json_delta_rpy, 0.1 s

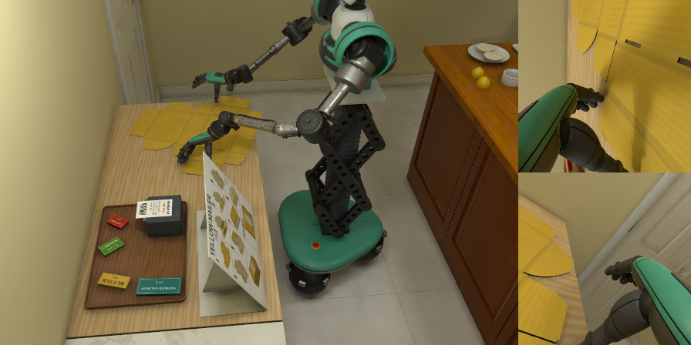R 565 -229 920, 43 -19 -88, 81 -36 47, 96, tips 17 -13 123, 21 106 124, 4 106 125, -13 107 122, -28 104 102. L 603 233 899, 25 53 -81, -84 53 8, 96, tips 15 12 123, 21 -106 124, 4 -106 125, -13 -107 122, -28 -104 102. Base. Camera 501 1681 2126, -7 -75 -66, -100 9 0

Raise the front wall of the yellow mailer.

{"right": {"position": {"x": -2.2, "y": 1.5, "z": -0.1}, "rotation": {"roll": 0.1, "pitch": 0.0, "yaw": 2.1}}, "left": {"position": {"x": -17.7, "y": 2.7, "z": 0.0}, "rotation": {"roll": -0.1, "pitch": 0.0, "yaw": 1.0}}}
